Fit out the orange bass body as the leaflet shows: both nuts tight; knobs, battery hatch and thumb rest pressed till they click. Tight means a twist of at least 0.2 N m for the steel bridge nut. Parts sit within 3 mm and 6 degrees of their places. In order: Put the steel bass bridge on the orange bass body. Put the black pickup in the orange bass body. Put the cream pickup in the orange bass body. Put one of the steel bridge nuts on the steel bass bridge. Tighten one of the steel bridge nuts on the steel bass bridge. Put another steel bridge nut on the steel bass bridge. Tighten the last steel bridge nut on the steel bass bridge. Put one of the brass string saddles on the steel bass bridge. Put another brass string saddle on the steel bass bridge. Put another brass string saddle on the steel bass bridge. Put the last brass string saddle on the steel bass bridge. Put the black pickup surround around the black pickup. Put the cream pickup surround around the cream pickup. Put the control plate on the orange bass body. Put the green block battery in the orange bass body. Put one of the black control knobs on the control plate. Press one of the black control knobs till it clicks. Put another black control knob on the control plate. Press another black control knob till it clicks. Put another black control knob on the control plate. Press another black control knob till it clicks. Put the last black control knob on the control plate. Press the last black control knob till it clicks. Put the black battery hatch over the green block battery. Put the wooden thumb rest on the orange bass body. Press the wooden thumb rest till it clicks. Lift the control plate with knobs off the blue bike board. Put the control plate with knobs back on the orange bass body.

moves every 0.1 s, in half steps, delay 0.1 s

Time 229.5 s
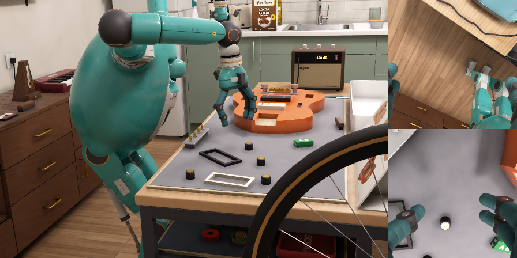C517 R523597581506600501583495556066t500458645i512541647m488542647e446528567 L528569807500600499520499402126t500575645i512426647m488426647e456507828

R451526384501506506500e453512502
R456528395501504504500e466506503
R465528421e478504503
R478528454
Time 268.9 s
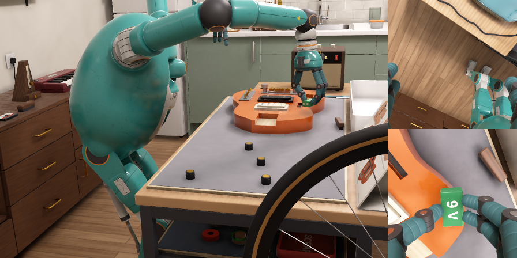C517 R587593629507599490578489439021t500481645i512519646m488519646e517524604 L528569807500600500520500402126t500575645i512426647m488426647e456507828

R532502626495452495500
R532502624497458495500
R529508619497472496500e537512588
R525512611500484498500e531512592
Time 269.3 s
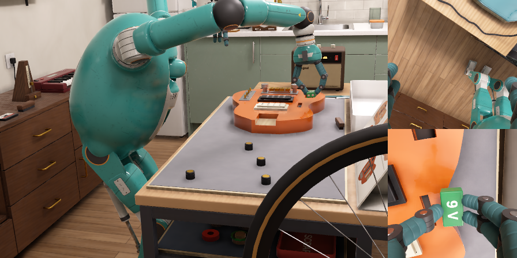C517 R594593656513599490594484469021t500481645i512519646m488519646e526526622 L528569807500600500520500402126t500575645i512426647m488426647e456507828

R516514587
R506512558
R499510527
R500504508500500498500
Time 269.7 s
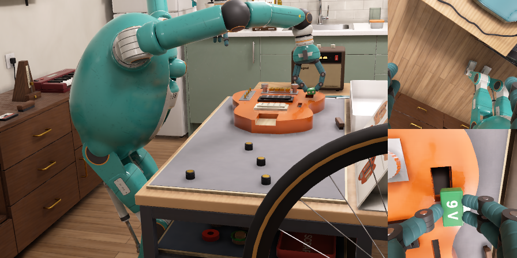C517 R597596673514599490595484473021t500481645i512519646m488519646e530529633 L528569807500600500520500402126t500575645i512426647m488426647e456507828

hold
hold
hold
R501500504
R500502508498500502500
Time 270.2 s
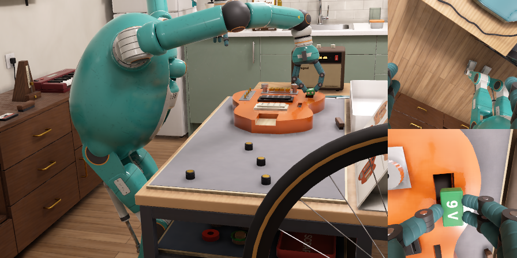C517 R597596673515598490595483473021t500481645i512519646m488519646e530529633 L528569807500600500520500402126t500575645i512426647m488426647e456507828

R498504511496500503500
R498506511496500501500
R500504510496500501500
R500504510
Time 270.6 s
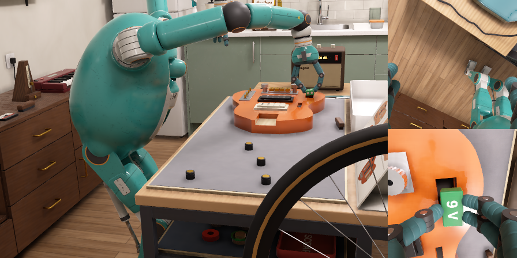C517 R597597675514598488595483473021t500481645i512519646m488519646e530530637 L528569807500600500520500402126t500575645i512426647m488426647e456507828

R500506510498500500500
R499506506
R499504504
R495502507
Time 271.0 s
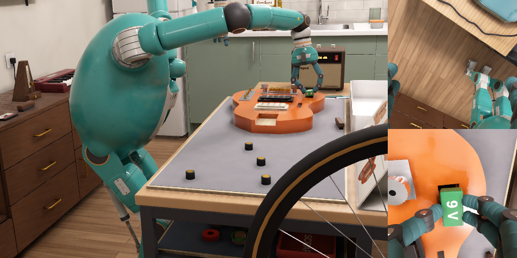C517 R597598677513598487595483473021t500481645i512519646m488519646e531531639 L528569807500600500520500402126t500575645i512426647m488426647e456507828

R495502507500500502500
R497502505
R500504502505500505500
R502506500513500512500
